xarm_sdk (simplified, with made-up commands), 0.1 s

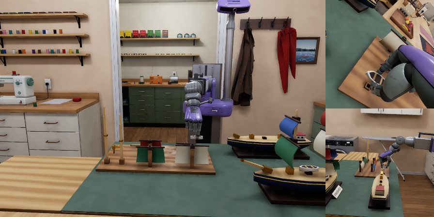R 719 101 78, 0 0 -100, 96 28 0, 3, tips 15 30 122, 16 63 122, 7 32 72, -8 28 65, -17 31 57. Base. Camera 1688 287 406, -92 -33 -20, -34 94 0
arm.set_servo_cartesian([719.5, 101.0, 77.7, 180.0, -0.2, 106.5])
arm.set_gripper_position(27)
arm.move_thumb(14.9, 29.7, 122.0)
arm.move_index(15.6, 63.2, 122.3)
arm.move_middle(6.7, 32.1, 71.6)
arm.move_ring(-7.8, 27.9, 65.4)
arm.move_little(-16.8, 30.6, 57.1)
base.move(0.0, 0.0, 0.0)

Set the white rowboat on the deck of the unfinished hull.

arm.set_servo_cartesian([710.3, 133.5, 110.9, 180.0, -0.2, 106.6])
arm.set_gripper_position(0)
arm.move_thumb(16.5, 45.6, 116.9)
arm.move_index(17.5, 48.8, 118.6)
arm.move_middle(6.7, 32.0, 70.4)
arm.move_ring(-7.8, 28.8, 63.5)
arm.move_little(-16.4, 30.5, 58.4)
